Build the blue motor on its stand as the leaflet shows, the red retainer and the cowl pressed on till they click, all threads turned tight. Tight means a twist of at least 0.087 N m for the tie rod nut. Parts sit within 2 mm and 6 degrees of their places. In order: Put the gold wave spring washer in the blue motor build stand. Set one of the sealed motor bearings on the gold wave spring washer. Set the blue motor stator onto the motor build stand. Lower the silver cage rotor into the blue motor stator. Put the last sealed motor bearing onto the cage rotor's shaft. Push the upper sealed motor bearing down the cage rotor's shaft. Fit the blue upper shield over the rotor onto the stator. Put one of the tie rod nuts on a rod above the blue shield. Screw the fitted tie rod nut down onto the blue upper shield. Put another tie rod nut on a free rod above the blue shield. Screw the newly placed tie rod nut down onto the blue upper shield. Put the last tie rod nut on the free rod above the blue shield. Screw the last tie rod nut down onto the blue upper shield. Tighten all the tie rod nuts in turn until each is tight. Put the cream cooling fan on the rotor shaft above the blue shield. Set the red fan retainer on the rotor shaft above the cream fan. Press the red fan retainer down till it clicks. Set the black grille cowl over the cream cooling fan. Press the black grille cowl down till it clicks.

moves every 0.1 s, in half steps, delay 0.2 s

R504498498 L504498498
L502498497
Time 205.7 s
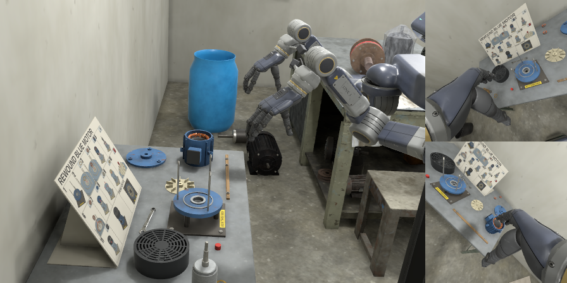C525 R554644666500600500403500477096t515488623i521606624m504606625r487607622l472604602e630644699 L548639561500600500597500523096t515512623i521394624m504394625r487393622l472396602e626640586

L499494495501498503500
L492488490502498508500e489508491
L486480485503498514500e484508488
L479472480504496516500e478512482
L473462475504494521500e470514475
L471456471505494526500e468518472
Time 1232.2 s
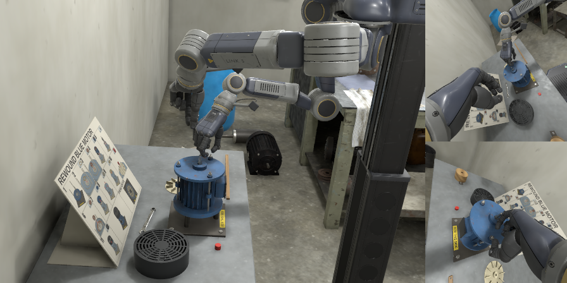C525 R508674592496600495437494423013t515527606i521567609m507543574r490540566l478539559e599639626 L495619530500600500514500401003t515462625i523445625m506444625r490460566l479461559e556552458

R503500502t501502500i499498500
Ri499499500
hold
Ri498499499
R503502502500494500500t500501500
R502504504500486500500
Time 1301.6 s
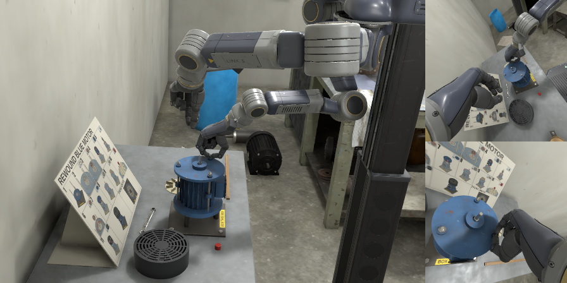C525 R509677594496600502409495542001t516535607i519555608m507545563r490543556l478542551e612631603 L496619530500600500514500401003t515462625i523445625m506444625r490460566l479461559e555552458

R501504503500502500500
hold
hold
hold
Rt509526483i507475478
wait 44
Rt510527482
hold
hold
hold
hold
hold
hold
hold
hold
hold
hold
hold
hold
hold
hold
hold
hold
hold
hold
hold
hold
hold
hold
hold
Ri507476479
hold
hold
hold
hold
hold
hold
R501504503500508500500
R501504503500514500500
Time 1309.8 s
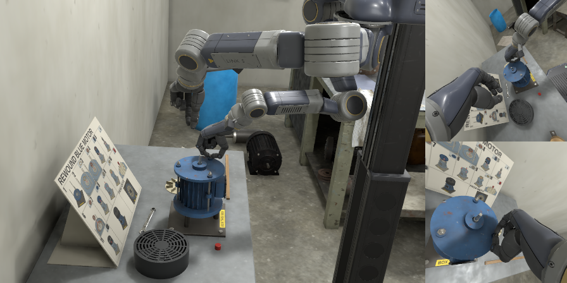C525 R509677594496600502410496543001t516535607i519555609m507545563r490543556l478542551e611631602 L496619529500600500514500401003t515462625i523445625m506444625r490460566l479461559e555552458

hold
hold
hold
hold
hold
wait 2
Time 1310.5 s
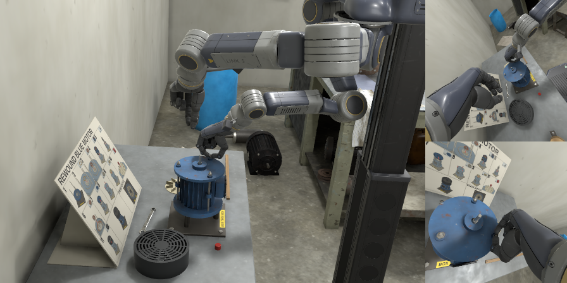C525 R509677594496600502412496548001t516535607i519555609m507545563r490543556l478542551e611631600 L496619529500600500514500401003t515462625i523445625m506444625r490460566l479461559e555552458

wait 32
Rt510524484i506479483r500500499
R501502503t509520488i504482487
Rt509517491i504485490
R501500503t507515492i503487491
Rt506513493i503488492
Rt504512494i503489493
Rt503511494i502490494
hold
Rt503510495
Ri502491495
hold
Rt501505498i500496498
Rt499500500i499500500
Rt499498500i499502500
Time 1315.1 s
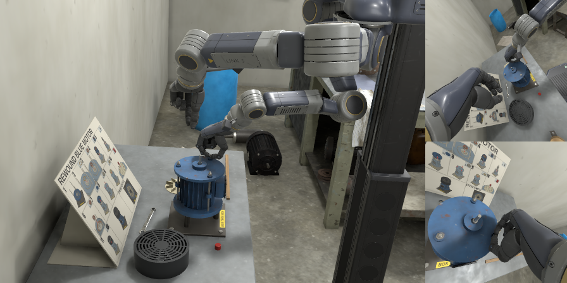C525 R509677594496600503413496549001t520534607i519555609m507545563r490543555l478542550e611630600 L496619530500600500514500401003t515462625i523445625m506444625r490460566l479461559e555552458

Rt500497500i499503500
Rt501495501i500505500
Rt500496500i499508500m500499503r500498502l501498502
Rt499499499i499506499m500498507r500499504l500499503
Rm500498507r500498507l501498506
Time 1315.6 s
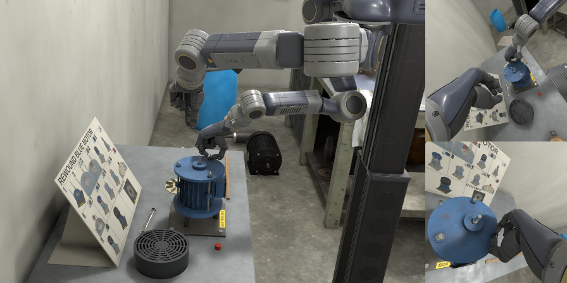C525 R509677594496600503413496549007t519530608i518559609m507545563r490543555l478542550e610630600 L495619530500600500514500401003t515462625i523445625m506444625r490460566l479461559e555552458

Rm500499507r500499506l501498504
Rm500500505r500499503l501498504
Rr500500502l501499503
Rr500500502l500500502
Rl500500502
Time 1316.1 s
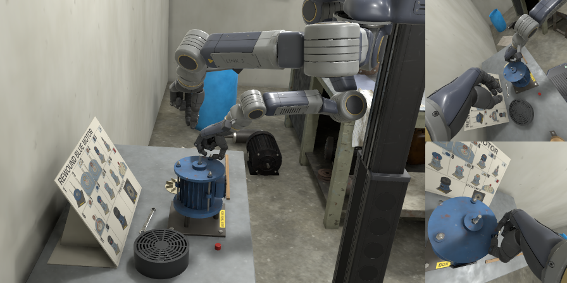C525 R509677594496600503413496549009t518530606i518564608m507543573r490541563l479539557e611630600 L495619529500600500514500401003t515462625i523445625m506444625r490460566l479461559e555552458

Rr500500502
hold
R503500502500492500500m499500501
R502500504500476500500
R502498504500466500500m500500501
R502496504500464500500
R502498504500462500500
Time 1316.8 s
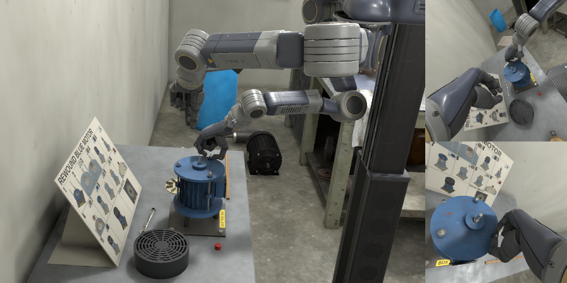C525 R509677594496600502409496541009t518530606i518564608m506543574r490541566l478539559e611631603 L495619529500600500514500401003t515462625i523445625m506444625r490460566l479461559e555552458

R502500501499462497500
R502500501499462497500
R502500501500462500500
R501498503500464500500
R502498504499464497500
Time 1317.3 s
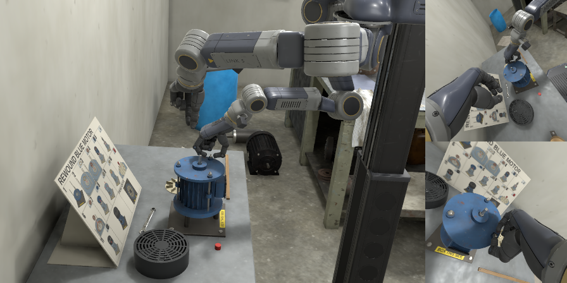C525 R509677594497600501400497507009t518530606i518564608m507543574r490541566l478539559e612634612 L496619530500600500514500401003t515462625i523445625m506444625r490460566l479461559e555552458

R502498504499462497500
R502498501500462500500
R502498501500462500500
R503500502498462499500
R503500502499464497500
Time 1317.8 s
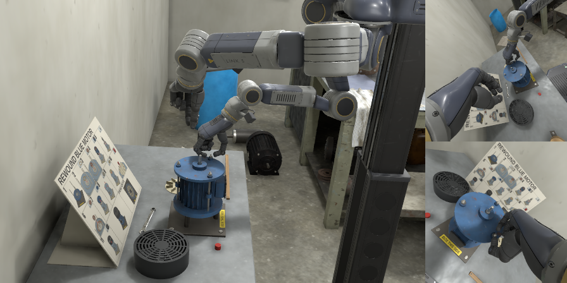C525 R508676594498600500404498471009t518530606i518564608m507543574r490541566l478539559e609636619 L495619530500600500514500401003t515462625i523445625m506444625r490460566l479461559e555552458

R502500501501464498500
R502500501500462500500
R502498501498462499500
R502498504498462499500
R503498502501464498500
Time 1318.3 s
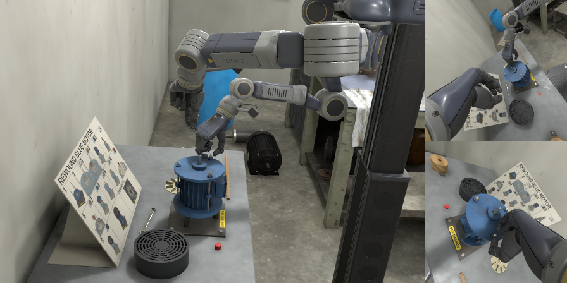C525 R509676593499600500418499443009t518530606i518564608m507543574r490541566l478539559e603638624 L495619530500600500514500401003t515462625i523445625m506444625r490460566l479461559e556552458

R502500501501472498500
R502500501500486500500
hold
hold
hold
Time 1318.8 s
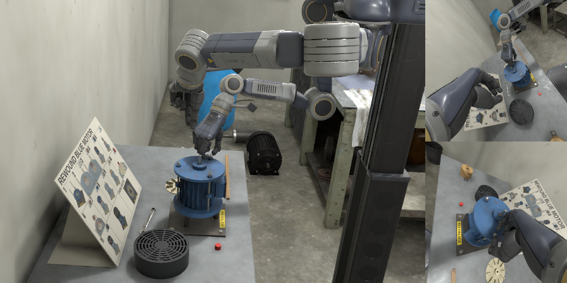C525 R508676594500600500440500420009t518530606i518564608m507543574r490541566l478539559e596640628 L495619530500600500514500401003t515462625i523445625m506444625r490460566l479461559e556552458

R498478503
R490460506500502500500
R461462502
R433472495500498500500
R423484477500494500500
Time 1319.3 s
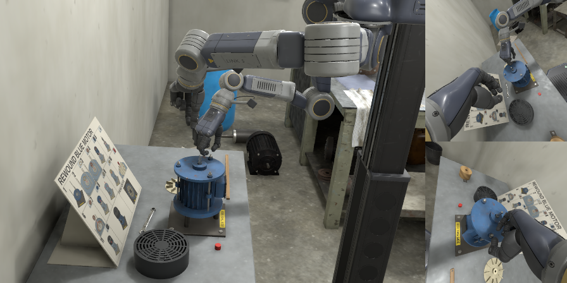C525 R507672594500600500439500420009t518530606i518564608m507543574r490541566l478539559e594640630 L496619529500600500514500401003t515462625i523445625m506444625r490460566l479461559e556552458

R426496456498490499500
R441508446499484502500e405474530
R457516447499482502500
R476520462499486502500
R489518479499490502500
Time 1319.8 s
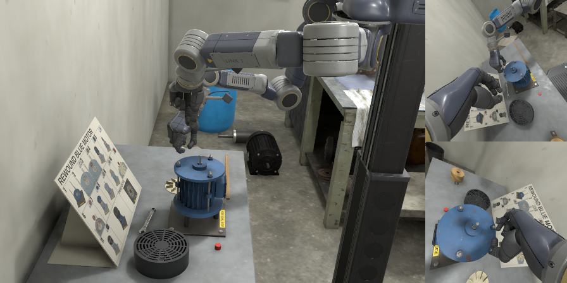C525 R488669585501600500446501416009t518530606i518564608m507543574r490541566l478539559e567636642 L495619530500600500514500401003t515462625i523445625m506444625r490460566l479461559e556552458

R499514495499494502500
R502510501
R503508502
hold
hold
